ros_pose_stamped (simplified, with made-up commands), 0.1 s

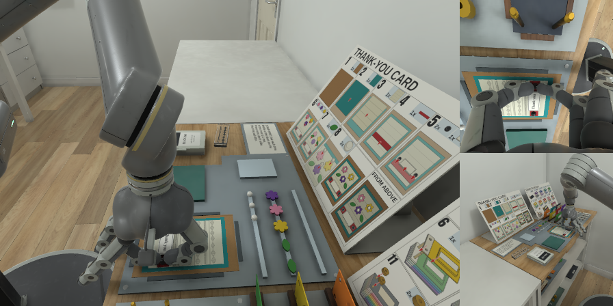R 400 -346 6, -4 1 -100, -93 36 4, 4, tips 0 -17 158, 30 115 165, 0 11 160, -30 108 169. Base. Camera 373 -653 436, 37 73 -57, 90 -43 2
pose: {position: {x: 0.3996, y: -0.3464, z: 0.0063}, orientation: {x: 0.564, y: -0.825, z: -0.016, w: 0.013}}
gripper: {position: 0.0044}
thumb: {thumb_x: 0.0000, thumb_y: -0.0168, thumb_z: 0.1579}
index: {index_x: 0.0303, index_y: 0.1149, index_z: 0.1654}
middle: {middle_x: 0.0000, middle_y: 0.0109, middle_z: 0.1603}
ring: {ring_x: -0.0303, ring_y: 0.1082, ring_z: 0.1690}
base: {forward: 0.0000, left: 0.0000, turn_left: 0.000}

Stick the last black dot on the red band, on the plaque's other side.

pose: {position: {x: 0.3996, y: -0.3464, z: 0.0052}, orientation: {x: 0.564, y: -0.825, z: -0.016, w: 0.013}}
gripper: {position: 0.0013}
thumb: {thumb_x: 0.0000, thumb_y: -0.0157, thumb_z: 0.1578}
index: {index_x: 0.0303, index_y: 0.1156, index_z: 0.1651}
middle: {middle_x: 0.0000, middle_y: 0.0098, middle_z: 0.1602}
ring: {ring_x: -0.0303, ring_y: 0.1078, ring_z: 0.1692}
